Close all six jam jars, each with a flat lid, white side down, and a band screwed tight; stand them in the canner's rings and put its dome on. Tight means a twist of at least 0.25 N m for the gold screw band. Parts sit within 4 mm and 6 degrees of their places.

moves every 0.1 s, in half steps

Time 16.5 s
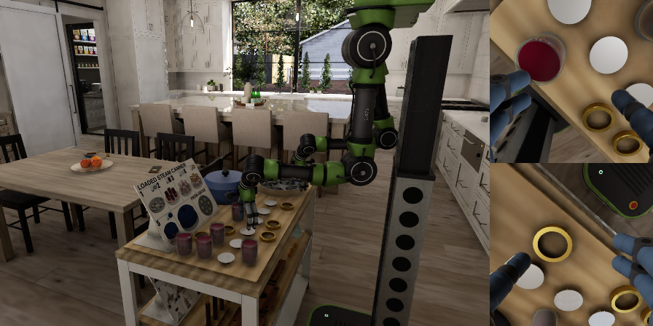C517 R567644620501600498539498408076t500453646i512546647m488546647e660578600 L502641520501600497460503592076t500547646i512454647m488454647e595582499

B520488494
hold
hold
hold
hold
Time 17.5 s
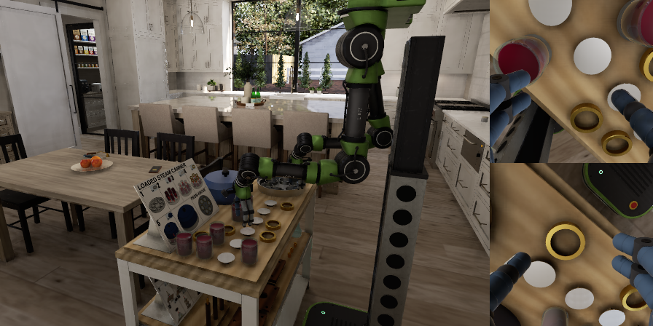C517 R564644625501600498538498408076t500453646i512546647m488546647e657578605 L498641526500600498461502592076t500547646i512454647m488454647e591582504

hold
R503498497
hold
hold
L491518514500504500500
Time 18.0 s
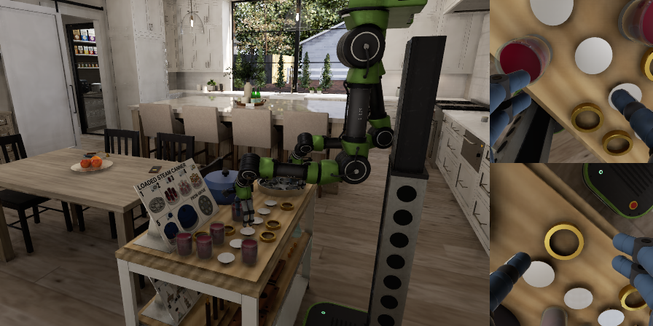C517 R565643625501600498538498408076t500453646i512546647m488546647e657578605 L498641525500600498462502592076t500547646i512454647m488454647e591582504

L481536529500508500500
L476546538500512500500
L477544535502512499500
L484530524
hold
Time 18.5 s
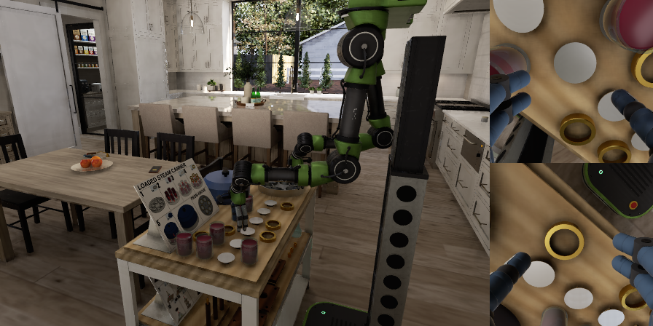C517 R565644625501600498538498408076t500453646i512546647m488546647e657578605 L493650532501600498468502595076t500547646i512454647m488454647e584582505

hold
hold
hold
L502520499t500496500i500504500m500504500
L500546500501500502500t500495500
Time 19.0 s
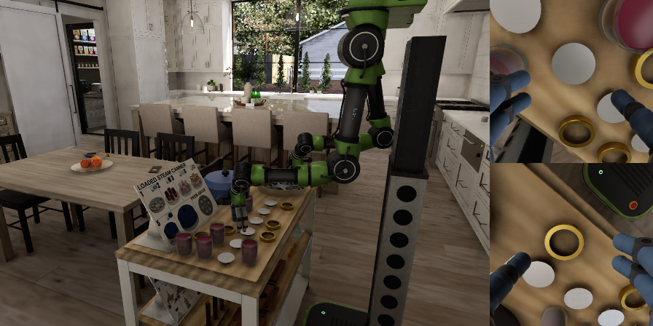C517 R565643625500600498538498408076t500453646i512546647m488546647e657578605 L493652532501600498468502595073t500545646i512455647m488455647e583582505

L500576500i500504500m500504500
L499592498
L501586497t500490499i500508499m500508499
L502566499t500497500i500502500m500502500
L502538499501500502500t500491499i500507499m500507499
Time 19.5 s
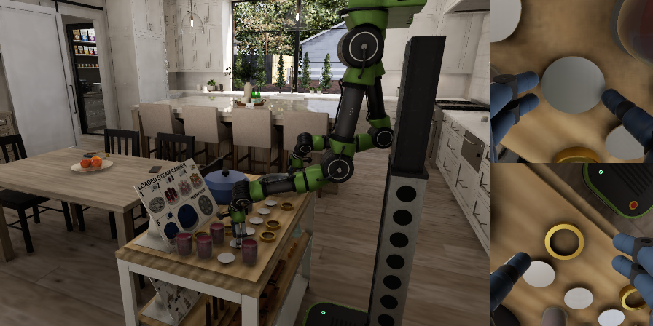C517 R565643625501600498538498408076t500453646i512546647m488546647e657578605 L493669532501600499468502595058t500537645i512462646m488462646e578582505

Lt500504500i500498500m500498500
hold
Lt500506500
hold
Lt500495500i500504500m500504500
Lt500488500i500512500m500512500
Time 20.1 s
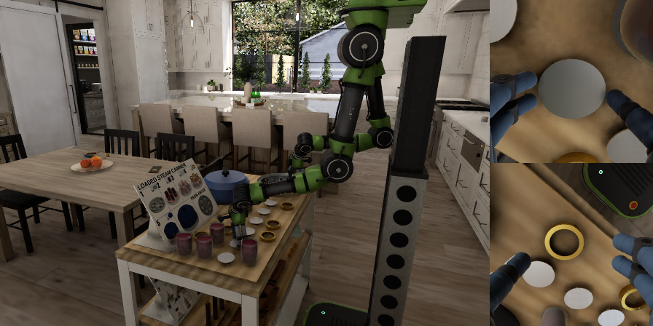C517 R565643625501600498538498408076t500453646i512546647m488546647e657578605 L493671532500600499468501595063t500541645i512461646m488461646e578582505

hold
Lt500496500i500508500m500503500
Lt500496499i500503499m500504499
Lt500494499i500505499m500505499
Lt500493499m500506499
L503498501t500493499i500506499m500506499
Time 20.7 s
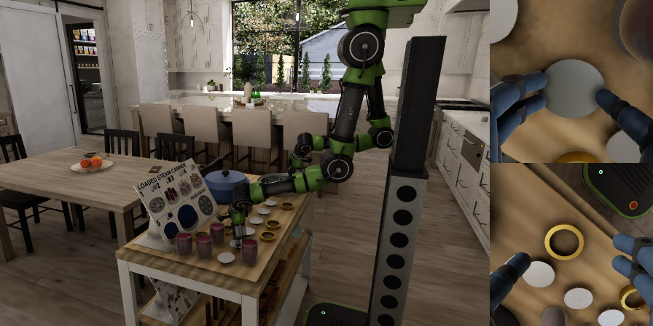C517 R565643625501600498538498408076t500453646i512546647m488546647e657578605 L493670532500600499468501595045t500530645i512469646m488468646e578582505

L502496499t500492499m500507499
Lt500491498i500507499
L502492499m500508499
L504472499
L504450499
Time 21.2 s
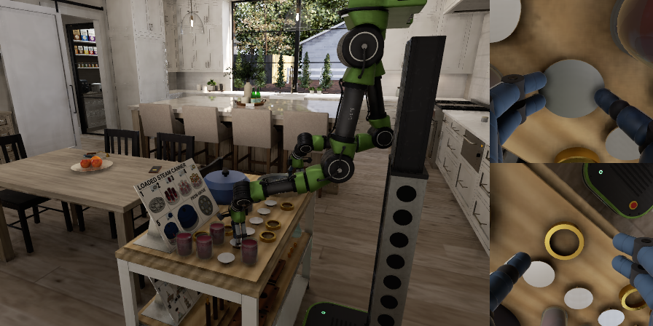C517 R565643625501600498538498408076t500453646i512546647m488546647e657578605 L493668532500600499468501595045t500530645i512469646m488468647e579582505

L504424499500498500500
L504408494500496500500
L512400487499494498500
L518404475499492498500
L531428455499486498500
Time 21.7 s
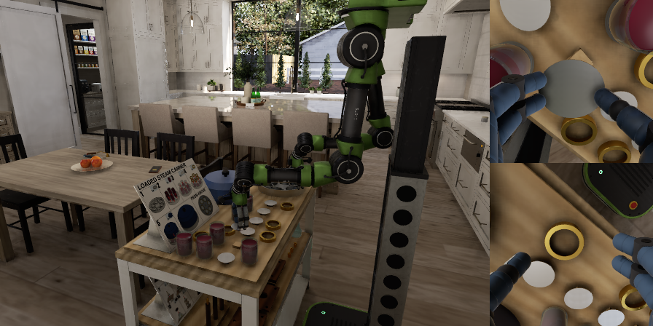C517 R565644625501600498538498408076t500453646i512546647m488546647e657578605 L495648529500600499465501594045t500530645i512469646m488469647e586582504

L542454433499480498500
L552480421499476498500
L554492416497474499500
L550498426498476501500
L541498441498480501500
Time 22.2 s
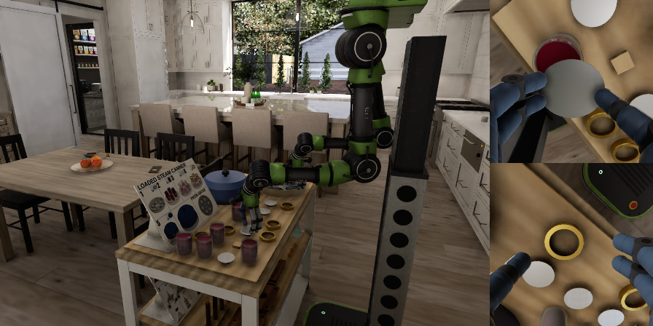C517 R565643625500600498538498408076t500453646i512546647m488546647e657578605 L505644512501600499448501586045t500530645i512469646m488469647e599582505

L524500464
L510500483497494499500
hold
hold
hold
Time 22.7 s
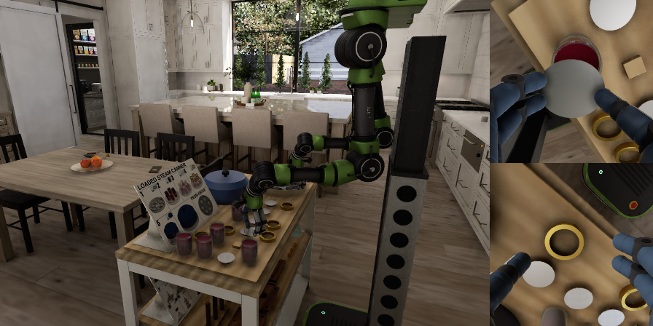C517 R565643625501600498538498408076t500453646i512546647m488546647e657578605 L507644509501600498445503583045t500530645i512469646m488469647e602581506

L490522496503500501500
L479544491
L480554493503500501500
L490546496
L497528499501500502500
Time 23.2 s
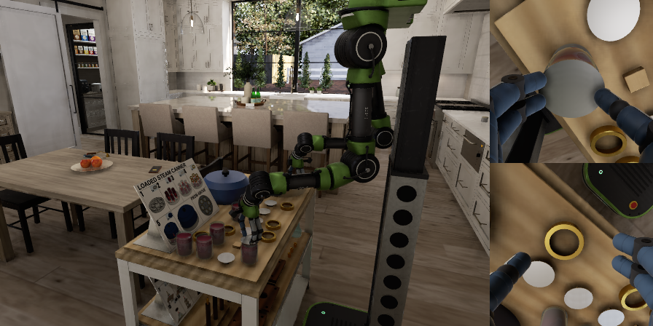C517 R565643625501600498538498408076t500453646i512546647m488546647e657578605 L504652508501600499445501583045t500530645i512469646m488469647e598582506

L502512499
hold
hold
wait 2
R503500501 L500496500t500497499i500502499m500503499
R504500509500504500500 L502476499t500508501i500493500m500493500
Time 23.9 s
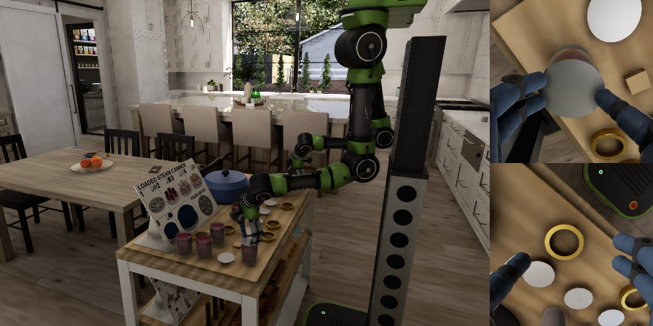C517 R565644625501600498538498408076t500453646i512546647m488546647e657578605 L504653508500600499445501584045t500530645i512469647m488468647e598582506

R505498517500508500500 L503456507500502500500t500516501i500486500m500486500
R506498530500512500500 L509452548500516500500t500518501i500484500m500485500
R507498538500516500500 L513460596500534500500t500512500i500490500m500490500
R509500550500520500500 L520474634500548500500t500505500
R510500558500524500500 L520484651500552500500
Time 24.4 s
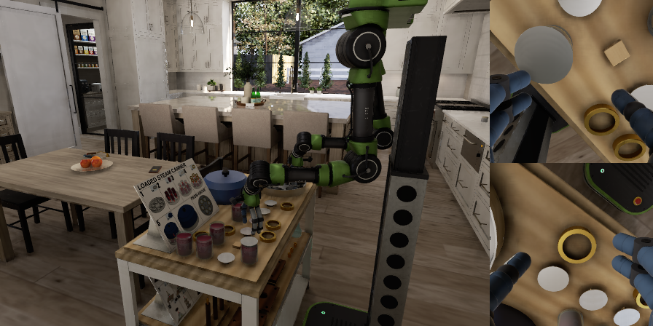C517 R566643630500600498531498405076t500453646i512546647m488546647e655579602 L505646518500600499456501590075t500547646i512455646m488455647e599582504

R511500565500526500500 L522494657500554500500
R512500566502526499500 L521498660502552499500
R511498565502524499500 L521500660502550499500
R509498561502522499500 L521502660502548499500
R508500553502518499500 L522508657502544499500
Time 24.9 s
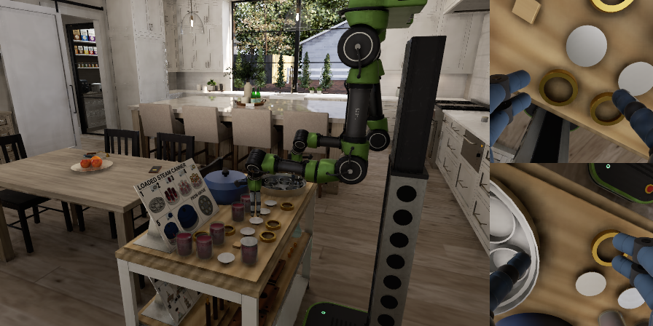C517 R568643646500600497510497401076t500453646i512546647m488546647e650580598 L510645556499600497497503600077t500548646i512454647m488454647e589582503

R507500545502516499500 L522514651502540499500
R507498534502512499500 L518522624502530499500
R508498525500510500500 L514526589502522499500
R505498513 L509520550502512499500
hold
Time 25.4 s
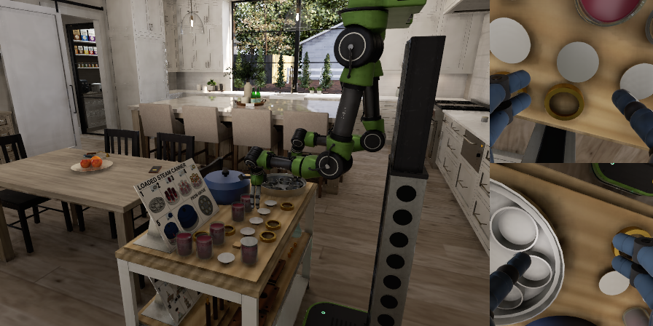C517 R569644653500600497501497400076t500453646i512546647m488546647e646581598 L514649581499600497519503598077t500548646i512454647m488454647e578582512

hold
hold
hold
hold
hold
